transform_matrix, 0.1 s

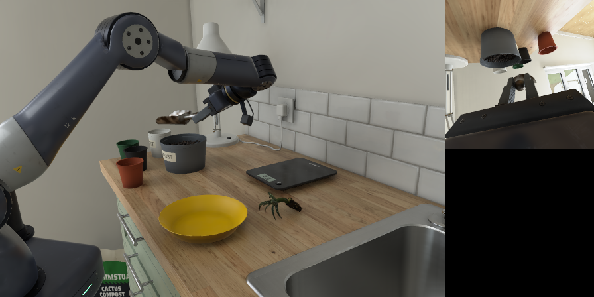R 248 547 188, -81 22 -54, -22 -97 -6, 21. Camera 588 -352 377, -28 92 -28, 96 28 -5
matrix: 0.544 -0.221 -0.810 0.248 -0.069 -0.973 0.220 0.547 -0.837 -0.064 -0.544 0.188; gripper: 0.021

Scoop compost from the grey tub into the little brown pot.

matrix: 0.637 -0.129 -0.760 0.240 -0.044 -0.990 0.132 0.533 -0.770 -0.051 -0.636 0.198; gripper: 0.000
